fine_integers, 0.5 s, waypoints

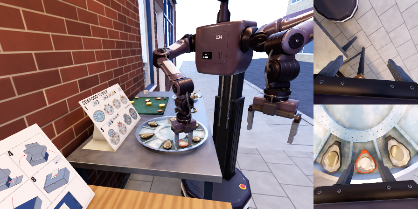R 451 71 37, 1 0 -100, -94 35 -1, 58. L 380 390 196, 0 0 -100, 0 100 0, 110. Base. Camera 974 535 482, -59 -74 -33, -77 63 -5
45090,7132,3733,-17856,25801,-63,5811,38044,39010,19627,-3,-31395,36,11000,0,0,0

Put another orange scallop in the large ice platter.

45045,6976,4651,-17870,25809,-74,5811,38059,39006,19625,-2,-31406,17,11000,5,6,2
